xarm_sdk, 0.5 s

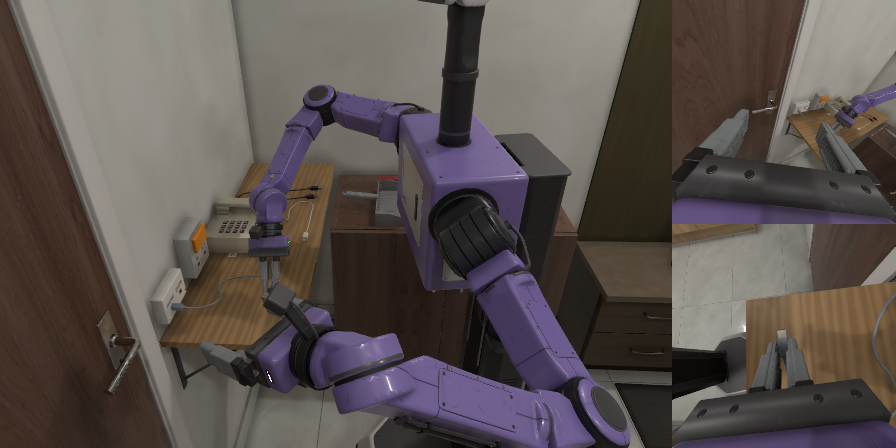R 455 -50 72, 3 57 -82, 100 -7 -1, 14. L 431 420 391, 70 -66 -28, -68 -73 4, 94. Base. Camera 324 887 839, -3 -84 -54, -100 6 -4
right.set_servo_cartesian([455.1, -49.6, 71.8, -179.6, -35.1, 86.0])
right.set_gripper_position(125)
left.set_servo_cartesian([431.3, 420.1, 391.3, 171.8, -73.7, -34.8])
left.set_gripper_position(850)
base.move(0.0, 0.0, 0.0)

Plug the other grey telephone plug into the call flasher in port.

right.set_servo_cartesian([486.1, -76.8, 75.7, -180.1, -35.1, 62.3])
right.set_gripper_position(0)
left.set_servo_cartesian([431.4, 420.2, 391.2, 171.9, -73.7, -34.8])
base.move(-0.1, 0.0, 0.0)
